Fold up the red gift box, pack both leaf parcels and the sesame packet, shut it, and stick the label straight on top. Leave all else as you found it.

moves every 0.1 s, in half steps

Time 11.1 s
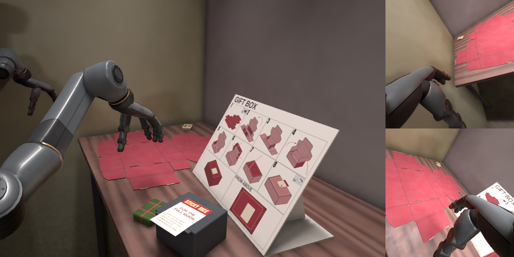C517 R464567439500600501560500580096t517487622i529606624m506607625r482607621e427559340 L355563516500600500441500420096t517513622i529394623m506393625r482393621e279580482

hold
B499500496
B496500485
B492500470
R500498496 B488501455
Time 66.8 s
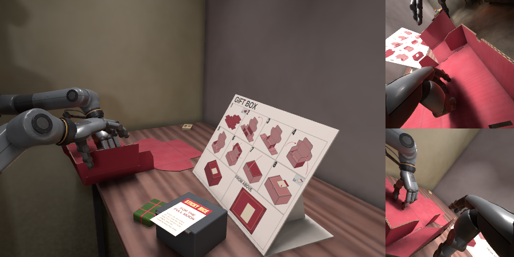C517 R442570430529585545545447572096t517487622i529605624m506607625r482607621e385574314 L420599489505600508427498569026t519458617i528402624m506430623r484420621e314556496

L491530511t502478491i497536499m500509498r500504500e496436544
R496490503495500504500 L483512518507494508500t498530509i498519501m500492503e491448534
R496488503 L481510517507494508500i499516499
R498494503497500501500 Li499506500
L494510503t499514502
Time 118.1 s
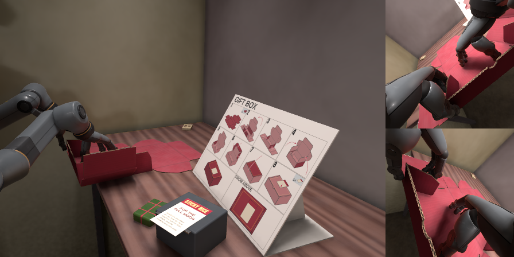C517 R419599472500600498539502592096t517487622i529606623m506602625r482607621e401563361 L390591490500600500412501453042t517483624i526425625m506424625r485424621e292581455

Rm500493502 L508504493499534502500
Rm500494502 L507502495497534501500
Rm500495502 L509502496498536499500i500499500
Rm500496502 L509502496500536500500
Rm500497503 L507502495500536500500
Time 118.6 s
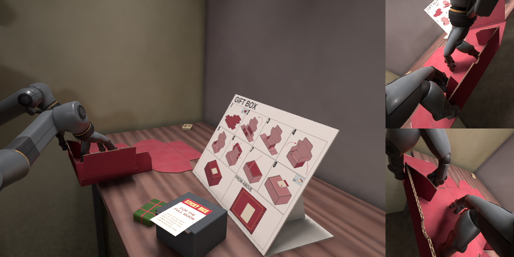C517 R419600471500600498539502592096t517487622i529606623m506603625r482607621e401563361 L392591488500600500401500485043t517484624i526425624m506424625r485424621e290578462

Rm500497503 L507502495498534499500t500498500i500499500
Rm500498502 L506502494497534501500
Rm500499502 L505502496499534502500t500497499
Rm500499502 L505502496500534500500t500496499
Rm500500502 L505502496498536499500
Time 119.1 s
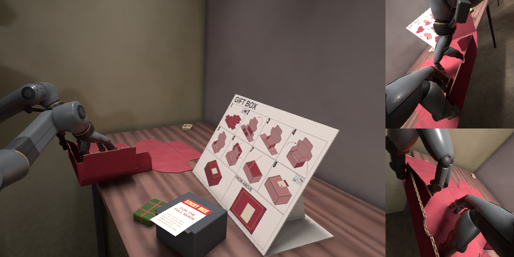C517 R418599471500600498539502592096t517487622i529606623m506604625r482607621e401563361 L392591486500600500402500522044t517484623i526424624m506424625r485424621e291575468

L505502496497536501500
Rm500501501 L505502496499534502500t500496500
L504502497500526500500i500500501
Rm500502501 Lt500496500
Rm500503501
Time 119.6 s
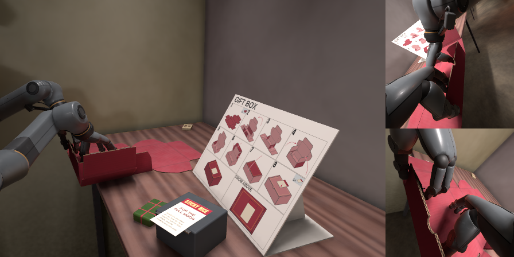C517 R418600471500600497539502592096t517487622i529606623m506604625r482607621e401563361 L392590484501600500409500542042t517482624i526424625m506424625r485424621e292573473

Rm500503502
Rm500503502 L505502507499492502500
Rm500504501 L504502509499480502500
Rm500504501 L506500510500474500500i500501499
Rm500505501 L506500510500472500500t499498499
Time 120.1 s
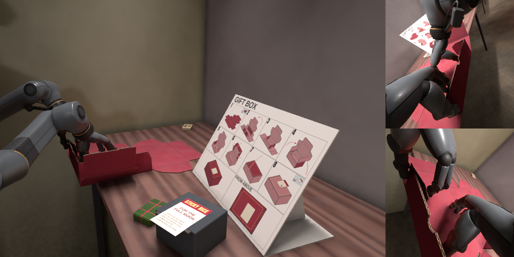C517 R418600471500600497539502592096t517487622i529606623m506605625r482607621e401563361 L392590485500600500405500531041t518481624i526424625m506424625r485424621e291574471

L506500510499470502500
Rm500505501 L505500512499470502500
L505498512500472500500t499499500
Rm500506501 L505498512500472500500
L506500510500478500500t498500500
